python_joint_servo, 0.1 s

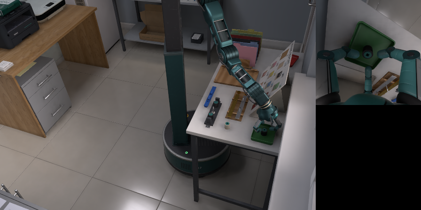R joints 67 40 46 31 -59 127, 338 -495 807, 0 0 -100, -91 41 0, 47, tips 0 -32 136, 27 16 137, -28 16 136. Torso joints 695. Base. Camera -30 -1585 1986, -11 74 -67, 99 5 -11
arm.servo_j([1.178, 0.697, 0.811, 0.538, -1.030, 2.223])
arm.gripper.move(0.047)
arm.move_thumb(0.000, -0.032, 0.136)
arm.move_index(0.027, 0.016, 0.137)
arm.move_middle(-0.028, 0.016, 0.136)
torso.move(0.695)
base.move(0.000, 0.000, 0.000)

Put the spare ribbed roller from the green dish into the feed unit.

arm.servo_j([1.175, 0.725, 0.685, 0.561, -0.933, 2.186])
